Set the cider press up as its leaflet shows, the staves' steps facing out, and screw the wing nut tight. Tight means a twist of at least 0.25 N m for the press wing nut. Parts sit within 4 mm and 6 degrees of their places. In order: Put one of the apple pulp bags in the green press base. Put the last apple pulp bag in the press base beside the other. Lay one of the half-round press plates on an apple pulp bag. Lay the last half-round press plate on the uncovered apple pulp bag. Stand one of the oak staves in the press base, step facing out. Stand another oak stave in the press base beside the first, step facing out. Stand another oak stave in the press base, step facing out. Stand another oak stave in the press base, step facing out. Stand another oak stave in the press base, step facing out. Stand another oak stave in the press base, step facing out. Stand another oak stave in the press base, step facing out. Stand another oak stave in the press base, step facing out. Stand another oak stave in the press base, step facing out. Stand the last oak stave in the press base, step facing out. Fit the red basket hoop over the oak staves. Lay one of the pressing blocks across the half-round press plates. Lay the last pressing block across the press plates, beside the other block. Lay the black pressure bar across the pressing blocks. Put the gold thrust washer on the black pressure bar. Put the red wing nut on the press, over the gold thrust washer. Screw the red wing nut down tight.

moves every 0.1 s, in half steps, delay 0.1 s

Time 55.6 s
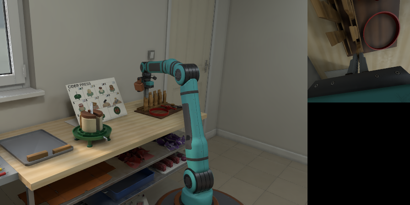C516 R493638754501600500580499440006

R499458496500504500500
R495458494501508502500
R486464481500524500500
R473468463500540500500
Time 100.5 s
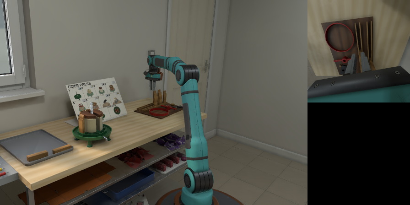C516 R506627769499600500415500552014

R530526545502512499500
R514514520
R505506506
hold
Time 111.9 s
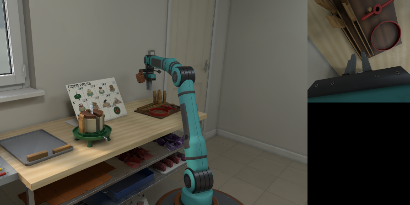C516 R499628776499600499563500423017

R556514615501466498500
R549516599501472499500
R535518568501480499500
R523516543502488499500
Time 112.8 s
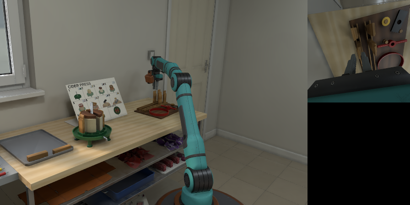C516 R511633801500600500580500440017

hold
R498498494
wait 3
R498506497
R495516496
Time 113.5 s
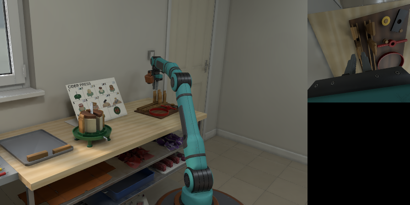C516 R511633801500600500580500440017

R495524496
R498522497503500500497
R500514497
R500504497500500500497
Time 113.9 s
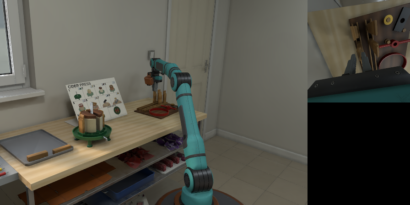C516 R510637801500600500580500440014

R500498497500500500500
R500498497500500500497
R500496497
R500496497500500500497
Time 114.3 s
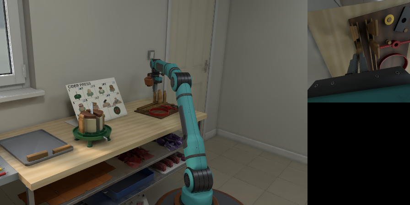C516 R510638801500600500580500440007

hold
R499494498
R499480498500500500507
R499462496
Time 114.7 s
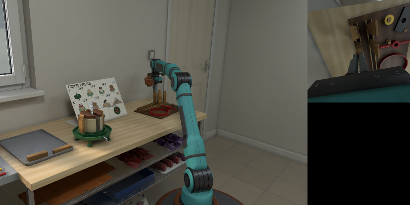C516 R510638801500600500580500440006

R497446490
R495440476
R487440445
R478446409
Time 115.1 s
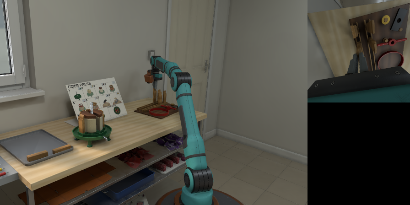C516 R510630799500600500580500440006

R469456378
R465464362
R463474353
R462478351
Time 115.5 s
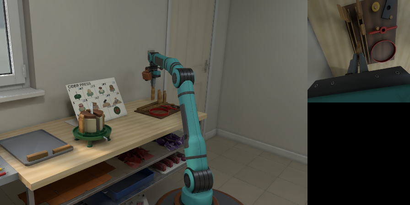C516 R505623780500600500580500440006

R461482350
R462484351
R461486350
R462486349
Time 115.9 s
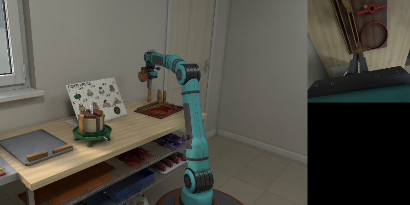C516 R498620753500600500580500440006

R461486350
R462484351500502500500
R459486351498506501500
R457486352498510501500
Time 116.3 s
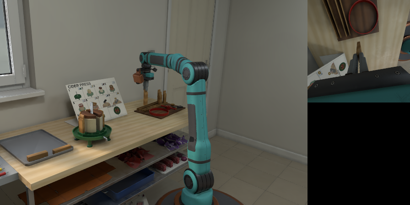C516 R491618726500600501580500440006

R455488353498512501500
R453490354498516501500
R451490353498520501500
R448492355498524501500
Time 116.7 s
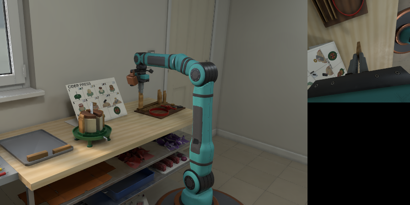C516 R483616699500600501575500434006

R446492357499528501500
R444494357497532500500
R440494357497536500500
R440496358497540500500
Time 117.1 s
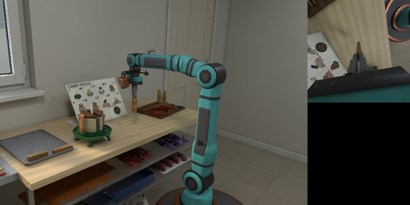C516 R473615673500600501563500422006

R437496358499542502500
R437496359499544502500
R434496360499544502500
R435496361497544503500
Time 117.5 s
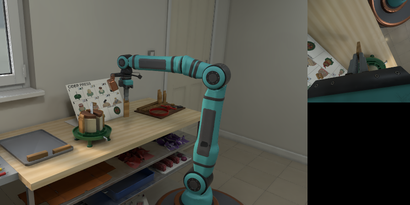C516 R462615647501600501541500409006

R434498361497544503500
R430498361498544501500
R425500365498542502500
R418502369498540502500
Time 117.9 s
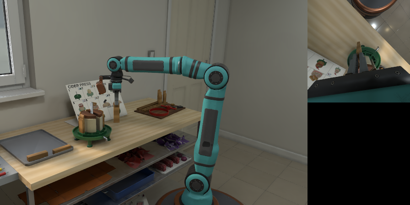C516 R450615622500600500514500401006

R409506377498534502500
R400508386498530502500
R393516414498520500500
R391520447
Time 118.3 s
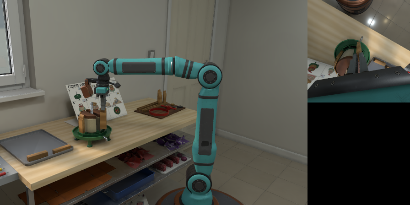C516 R434616600500600500492500400006

R409522492
R433522526
R466516547
R488508546
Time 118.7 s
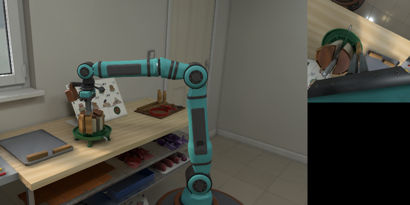C516 R417621595501600499488499401006

R500502530
hold
hold
hold
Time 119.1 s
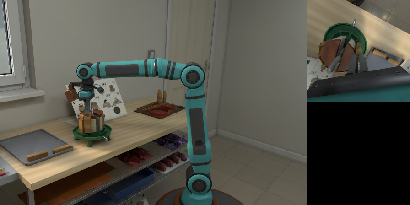C516 R415622601500600499488499401006

hold
hold
R504498501
R506498503
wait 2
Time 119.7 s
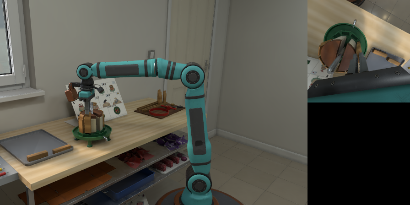C516 R415622601500600499488499401006

hold
R502502502
R500506502
R500508502
R500508502
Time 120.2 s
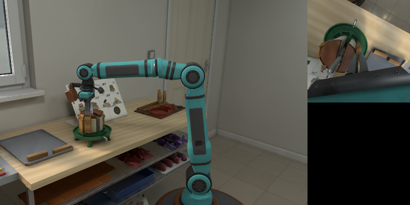C516 R415623602500600499488499401006

R502508502
R502508500
hold
hold
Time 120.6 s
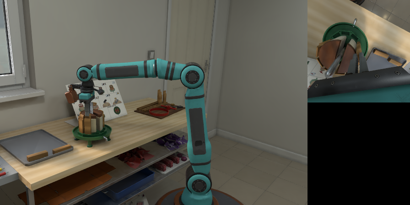C516 R415625602500600499488499401006

hold
R504498500500500502510
R504498500500500500508
hold
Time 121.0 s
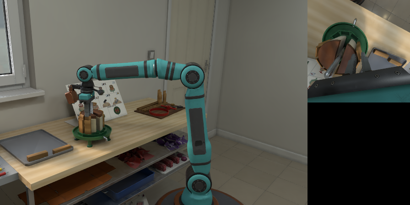C516 R415626602500600499488499401016

hold
R502494500
R502480500
R504462501
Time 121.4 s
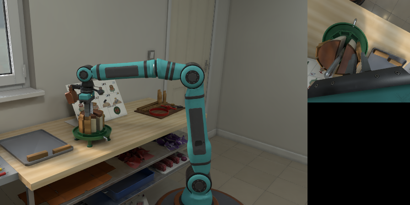C516 R415625602500600499488499401014

R511436509
R521416520500496502500
R544410545500492502500
R567420571500486500500
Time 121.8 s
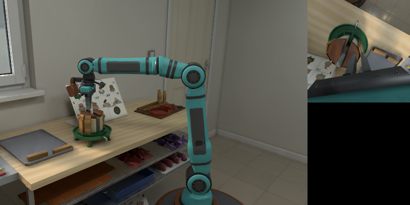C516 R417614604499600499489499401014

R588442593500484500500
R599466606500480500500
R604490611500480500500
R604504612502480498500
